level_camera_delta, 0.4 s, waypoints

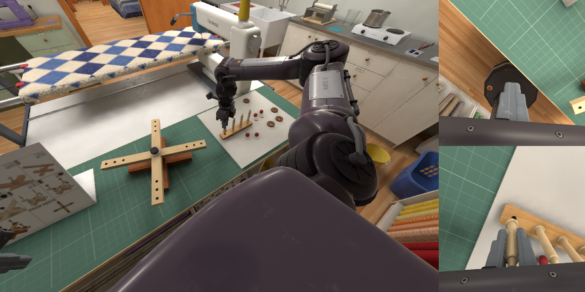R 30 550 531, 0 100 0, 43 0 90, 13. L -419 394 -19, 0 100 0, 27 0 96, 0. Base. Head -44 54. Camera 656, 0 81 58, 100 0 0

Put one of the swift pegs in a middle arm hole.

R388424417500499500487 L499500500
